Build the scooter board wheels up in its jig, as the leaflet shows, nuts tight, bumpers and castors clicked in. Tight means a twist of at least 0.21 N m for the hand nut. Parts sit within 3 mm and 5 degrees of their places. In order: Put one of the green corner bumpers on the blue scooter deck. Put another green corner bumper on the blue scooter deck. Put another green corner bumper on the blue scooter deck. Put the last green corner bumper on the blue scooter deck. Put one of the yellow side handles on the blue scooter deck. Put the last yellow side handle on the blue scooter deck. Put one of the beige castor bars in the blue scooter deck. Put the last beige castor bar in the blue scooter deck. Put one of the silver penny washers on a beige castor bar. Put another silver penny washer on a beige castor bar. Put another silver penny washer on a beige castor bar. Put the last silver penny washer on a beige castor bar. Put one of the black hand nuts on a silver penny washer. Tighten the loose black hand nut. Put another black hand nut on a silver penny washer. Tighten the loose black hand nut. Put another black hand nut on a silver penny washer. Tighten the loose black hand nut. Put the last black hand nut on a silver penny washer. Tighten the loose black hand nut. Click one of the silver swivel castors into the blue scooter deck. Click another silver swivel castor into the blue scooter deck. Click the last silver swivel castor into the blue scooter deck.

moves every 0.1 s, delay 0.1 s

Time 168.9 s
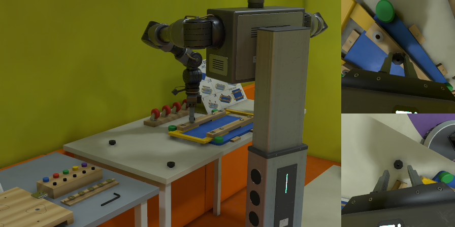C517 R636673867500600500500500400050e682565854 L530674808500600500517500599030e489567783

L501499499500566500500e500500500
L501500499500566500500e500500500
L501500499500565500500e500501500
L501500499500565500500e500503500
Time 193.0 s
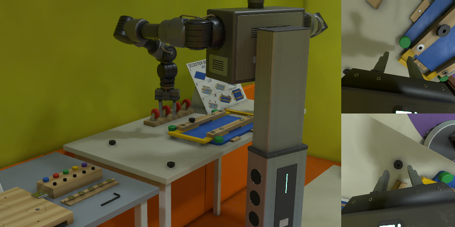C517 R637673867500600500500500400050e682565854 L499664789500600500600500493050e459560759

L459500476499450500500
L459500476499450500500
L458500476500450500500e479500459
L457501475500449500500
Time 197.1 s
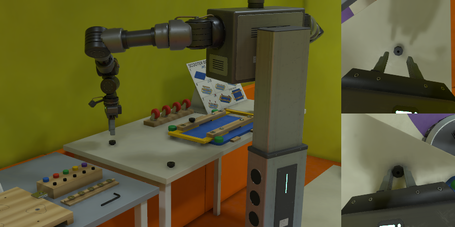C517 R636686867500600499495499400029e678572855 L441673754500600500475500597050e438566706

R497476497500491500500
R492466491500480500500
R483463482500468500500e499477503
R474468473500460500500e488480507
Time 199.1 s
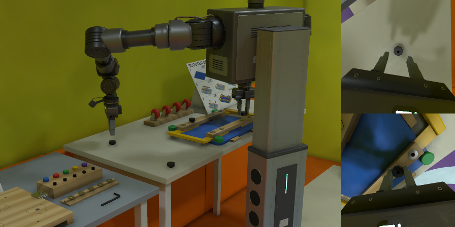C517 R594671821500600499594501533029e629571861 L441673754500600500475500597050e438566706

hold
hold
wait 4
R499500499
R498500497
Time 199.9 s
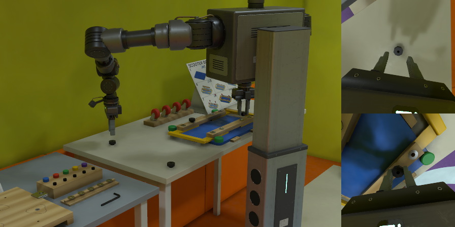C517 R594671821500600499594500533029e629571861 L441673754500600500475500597050e438566706

R498501495
R498501494
R498501494
R497501494
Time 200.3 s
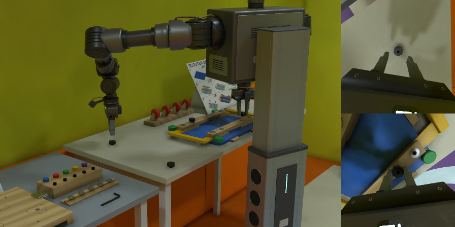C517 R593671819500600500594500533029e626572861 L441673754500600500475500597050e438566706

R497502495
R498503496
R499505498
R500506500
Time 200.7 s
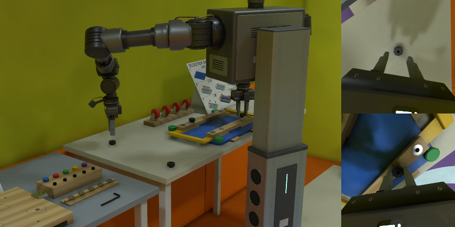C517 R592672817500600499594500533029e625573860 L441673754500600500475500597050e438566706

R501506500
hold
hold
R500500500
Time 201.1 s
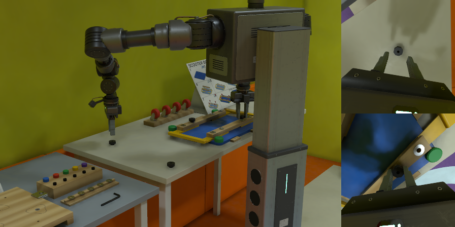C517 R592674817500600500594500533029e625575860 L441673754500600500475500597050e438566706

hold
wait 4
R500500500500524500500
R501500500500549500500
R501500500500563500500
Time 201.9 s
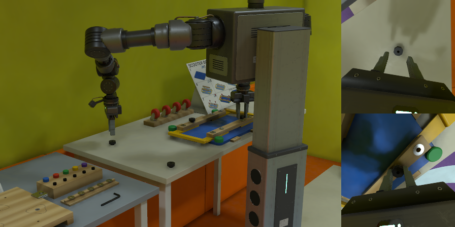C517 R592674817500600500597500524029e625575860 L441673754500600500475500597050e438566706

R501500500500563500500e502502500
R501500500500564500500
R501500500500564499500
R501500500499564500500
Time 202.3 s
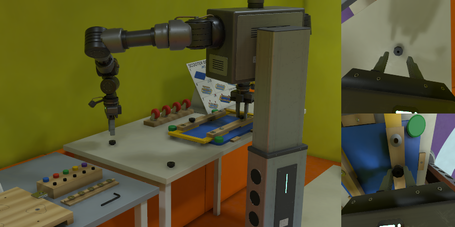C517 R592674817500600500574500433029e626577860 L441673754500600500474500597050e438566706

R502500500499564500500
R502500499499564500500e501501499
R502500499500565499500
R502500499499565499500
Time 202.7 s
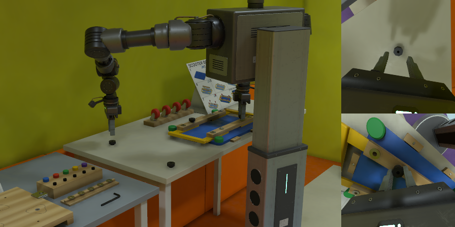C517 R592674817499600500496500400029e627578860 L441673754500600500474500597050e438566706

R502500499499564499500
R502500499499563499500
R502500498499564500500
R501500498499565500500e502502500
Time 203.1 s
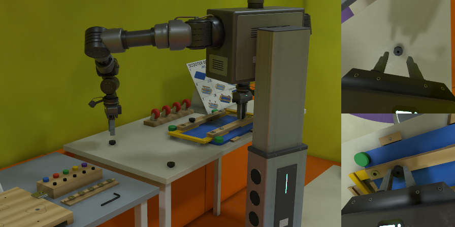C517 R592674818500600500420500440029e628581860 L441673754500600500475500597050e438566706

R501500498499564500500
R501500498499564500500
R501500498499564500500
R501500498499564500500e503503500
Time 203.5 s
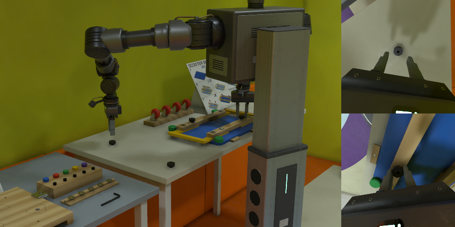C517 R592674818500600500403500524029e629582859 L441673754500600500475500597050e438566706

R500500498499564500500e498494502
R500500498499564500500e496491502
R500500498499564500500
R500500498499564500500
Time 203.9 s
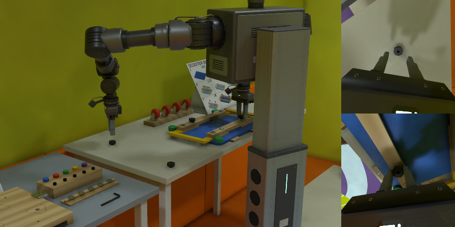C517 R592674817500600500446500584029e628580860 L441673754500600500475500597050e438566706

R500500499499564500500e503502500
R500500499500564500500
R500500499500560500500
R500500499500540501500
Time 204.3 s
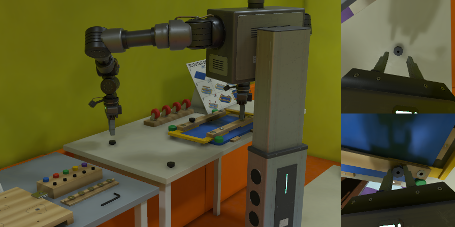C517 R592674817500600500541500591029e629581859 L441673754500600500475500597050e438566706

R500500500500518501500
hold
hold
R500500500500475500513
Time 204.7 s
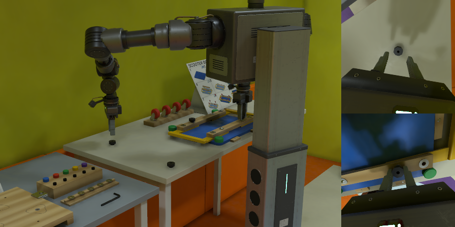C517 R592674817500600500562500578029e629582859 L441673754500600500475500597050e438566706

R500500500500450500500e497495501
R500500500500436500500
R500500500500435500500
R500500499500435500500
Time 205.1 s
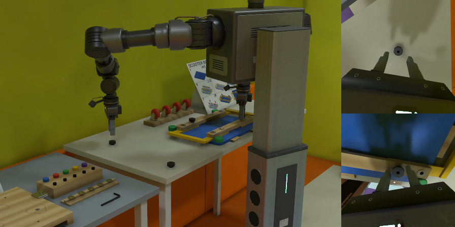C517 R592674817500600500503500600042e628581859 L441673754500600500475500597050e438566706

R500500500500434500500e498495502
R500499500500434501500
R500499500500434500500
R500500500500434500500e498496501
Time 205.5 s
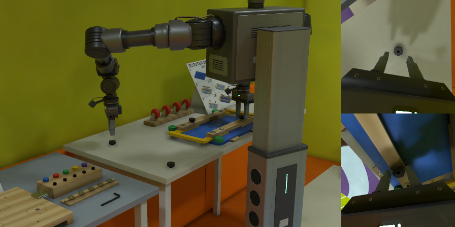C517 R592674817500600500424500564042e627579860 L441673754500600500475500597050e438566706

R500500500500434500500
R500500500500435501500
R500500500500435501500e497495500
R500500500500435500500
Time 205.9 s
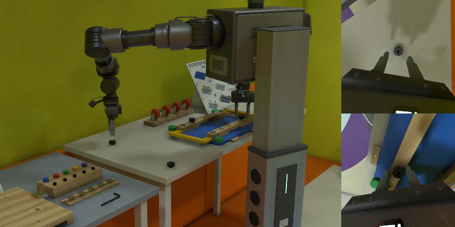C517 R592674817500600499402500480042e627578860 L441673754500600500475500597050e438566706

R500500500500435500500
R500500500500435500500
R500500500500435501500e498496500
R500500500500435501500
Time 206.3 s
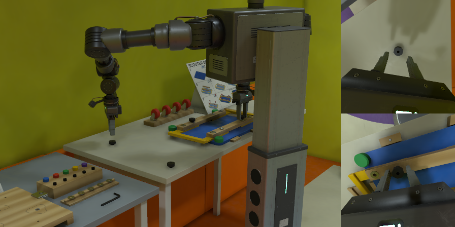C517 R592674817500600499445500417042e625577860 L441673754500600500475500597050e438566706

R500499500500435501500
R500499500500435500500
R500500500500435500500e496496500
R500500500500434500500
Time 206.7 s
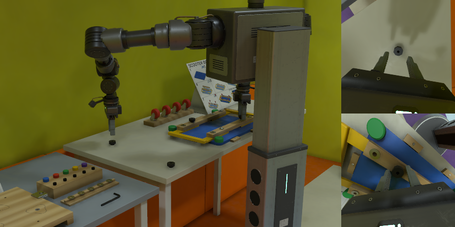C517 R592674817500600499541499409042e624575860 L441673754500600500475500597050e438566706

R500500500500434501500
R501500500500435501500e497494500
R501500500500435500500
R500500500500435500500
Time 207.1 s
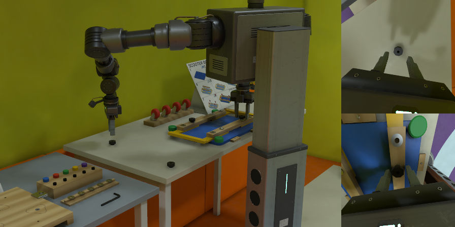C517 R592674817500600500597500475042e623573860 L441673754500600500475500597050e438566706

R500500500500438500500
R500500500500459500500
hold
R500500500500497500500
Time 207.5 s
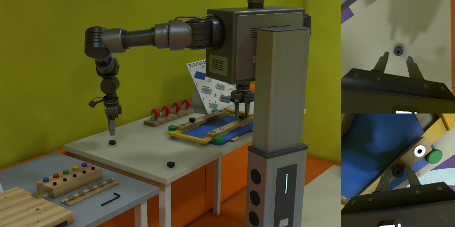C517 R592674817500600500591500541042e622572860 L441673754500600500475500597050e438566706

hold
hold
R500500500500525500481
R500500500500550500500e502502500
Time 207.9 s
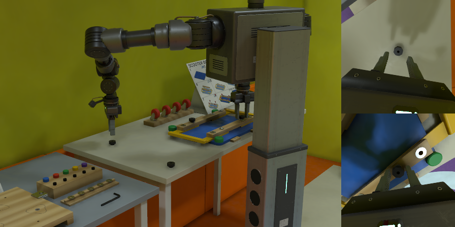C517 R592674817500600500594500534042e622572860 L441673754500600500475500597050e438566706

R501500500500564500500
R501500500500566500500
R500500500500565500500e502503500
R501500500500566500500
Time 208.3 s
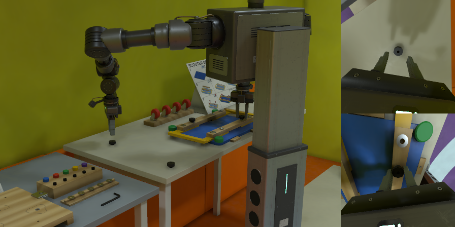C517 R592674817500600500586500448030e623574860 L441673754500600500475500597050e438566706

R501500500500565500492
R501500499500565500500
R501500499500566500500e502503500
R501500499499565500500
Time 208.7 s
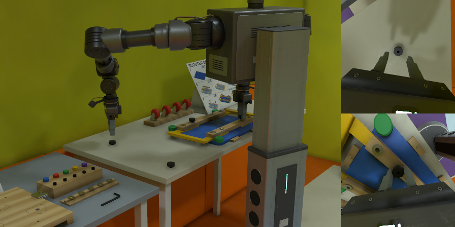C517 R592674817500600500513500401030e625575860 L441673754500600500474500597050e438566706

R501500499499565500500
R501500499499565500500
R501500499499565500500e501502499
R501500499499565500500
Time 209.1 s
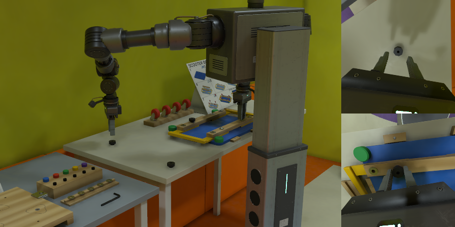C517 R592674817500600500431500427030e626577860 L441673754500600500475500597050e438566706

R501500499499566500500
R501500499499563500500
R501500498499548500500
R500500498499534500500
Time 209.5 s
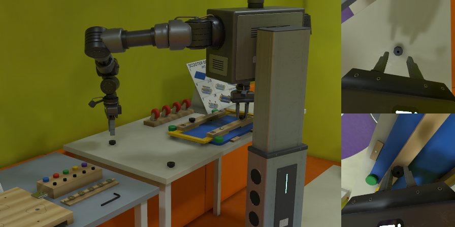C517 R592674817500600500400500500030e627578860 L441673754500600500475500597050e438566706

R500500498500525500500
R500500498500522500500e498498501
R500500499499521500500
R500500498499524500500
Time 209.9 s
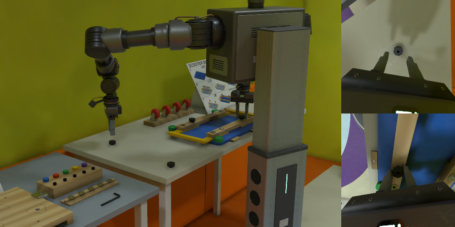C517 R592674817500600500405500533030e627578860 L441673754500600500475500597050e438566706

R500500498499538500500
R500500499499553500500
R500500499499563500500
R500500499499563499500e501503499
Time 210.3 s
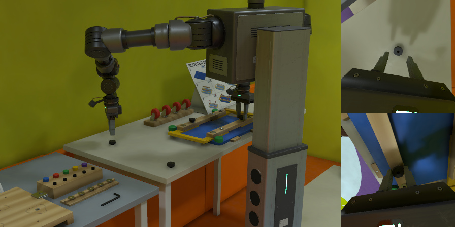C517 R592674817499600500444500583030e628580860 L441673754500600500475500597050e438566706

R500500499499549499500
R500500499499533500500
R500500499500524500500
R500500499500522500500
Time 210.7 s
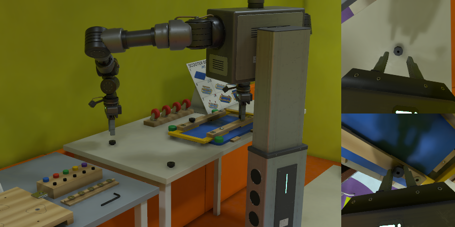C517 R592674817500600500492500600030e628581860 L441673754500600500475500597050e438566706

R500500499499522500500
R500500499499525500500
R500500499500538500500e500499501
R500500499500549500500
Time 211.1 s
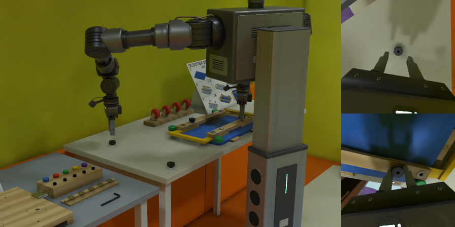C517 R592674817500600500525500597030e629582859 L441673754500600500475500597050e438566706

R500500499500537500500
R500500499500517500500
hold
hold
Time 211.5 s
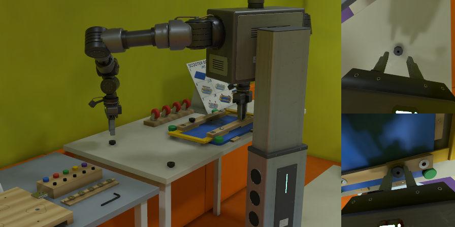C517 R592674817500600500562500578030e629582859 L441673754500600500475500597050e438566706

hold
R500500499500475500512
R500500499500450500500
R500500499500435500500e499496502
R500500500500434500500
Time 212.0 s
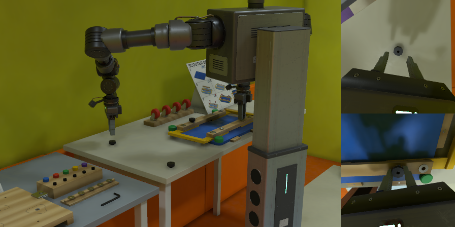C517 R592674817500600500525500597041e628581859 L441673754500600500475500597050e438566706

R500500500500435500500
R500500500500435500500e497495501
R500500501500434500500
R500500501500435500500
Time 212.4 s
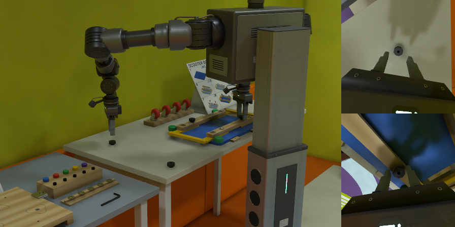C517 R592674817500600500439500579042e627580860 L441673754500600500474500597050e438566706

R500500500500435500500
R500500500500435501500e498495501
R501500500500434501500
R501500500500434500500
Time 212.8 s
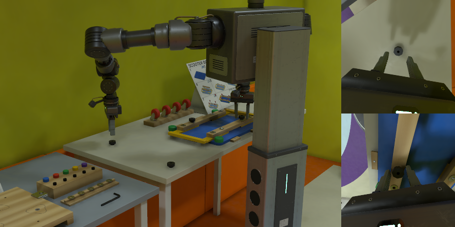C517 R592675817500600500400500503042e627578860 L441673754500600500475500597050e438566706

R500499500500435500500
R500500500500435500500e497495501
R500500500500435501500
R500500500500435501500
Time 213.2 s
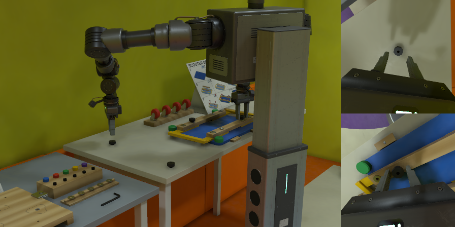C517 R592674817500600499436500423042e625577860 L441673754500600500474500597050e438566706

R500500500500435501500e497495500
R500500500500435500500
R500499500501434500500
R500500500500435500500
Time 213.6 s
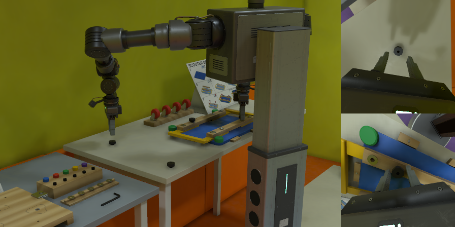C517 R592674817500600500520500402042e624575860 L441673754500600500475500597050e438566706

R501500500500435500500
R501500500500435500500e496495500
R500500500500435501500
R500500500500434501500
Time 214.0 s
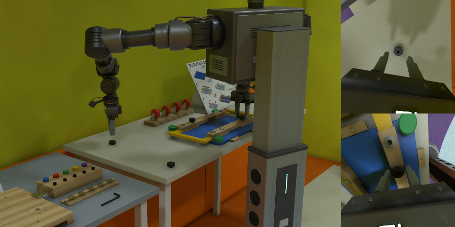C517 R592674817500600500589500454042e623574860 L441673754500600500475500597050e438566706

R500500500500435500500e497496500
R500499500500439500500
R500499500500460500500
R500500500500483500500
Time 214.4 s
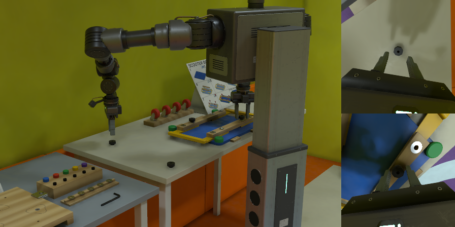C517 R592674817500600500593500537042e622572860 L441673754500600500475500597050e438566706

hold
hold
R500500499500500500500
hold
hold
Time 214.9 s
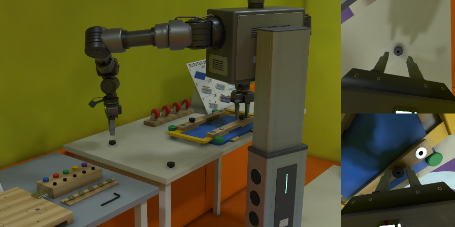C517 R592674817500600500590500543042e622572860 L441673754500600500475500597050e438566706

R501500500500525500480
R501500500500550500500e501501500
R501500500500564500500
R500500501500565500500
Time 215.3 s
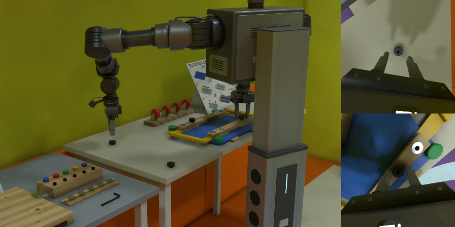C517 R592674817500600500599500513041e622573860 L441673754500600500475500597050e438566706

R501500501499565500500
R501500500499565500500e503503499
R501500500500566499500
R501500500500565499500
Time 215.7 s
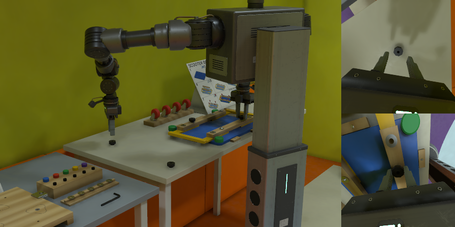C517 R592674817499600500564500423030e624574860 L441673754500600500474500597050e438566706

R502500500500565499500
R502500500499565500500
R502500499499565500500e503503499
R502500499499565499500
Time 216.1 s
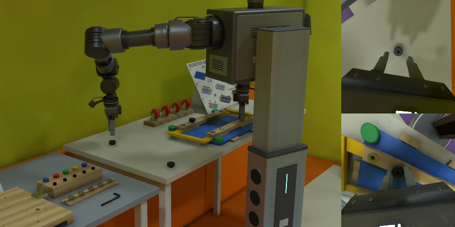C517 R592674817499600500480500402030e626577860 L441673754500600500475500597050e438566706

R502500499499565499500
R502500498499565499500
R501500498499565500500e503503500
R501500498499565500500
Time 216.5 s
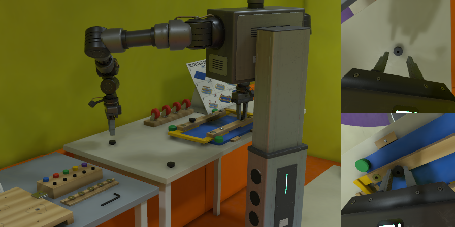C517 R592675818500600500411500454030e627578860 L441673754500600500475500597050e438566706

R501500498499566500500
R501500498499566500500
R500500498499565500500e501503499
R500500498499565500500
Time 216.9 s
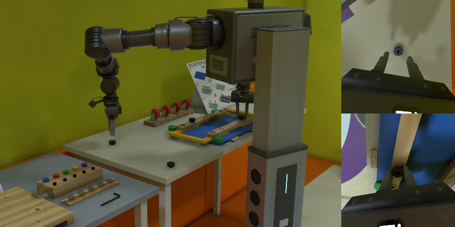C517 R592675818500600500409500541030e628580860 L441673754500600500475500597050e438566706

R500500498499565500500
R499500498499565500500
R499500498499565500500e501503499
R499500499499565500500
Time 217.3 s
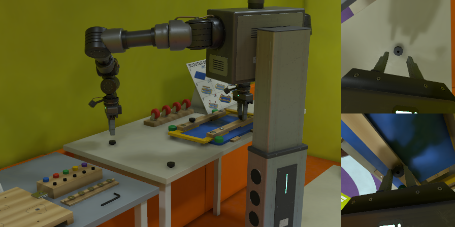C517 R592675817500600500475500597030e629581859 L441673754500600500475500597050e438566706

R499500499499566500500
R499500499499561500500
R499500499499541500500
hold
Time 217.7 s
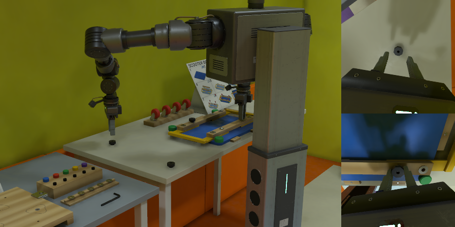C517 R592675817500600500556500583030e629583859 L441673754500600500475500597050e438566706

R499500500500504500500
hold
hold
hold
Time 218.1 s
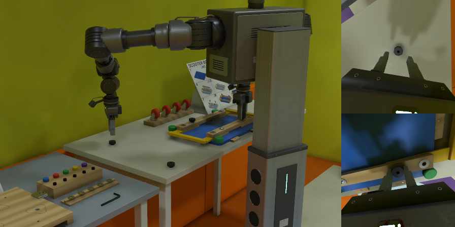C517 R592675817500600500563500578030e629583859 L441673754500600500475500597050e438566706

R499500500500475500512e498496501
R499500500500450501500
R499500500500436501500
R500500500500434500500e497495501
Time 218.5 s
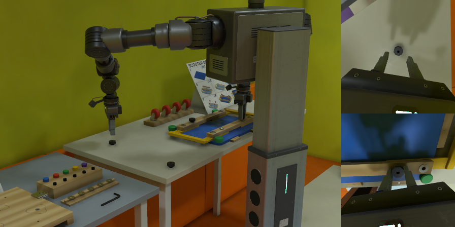C517 R592675817500600500526500597042e629582859 L441673754500600500475500597050e438566706

R501500500500434500500
R501500500500434500500
R501500500500435500500e497495501
R500500500500435500500
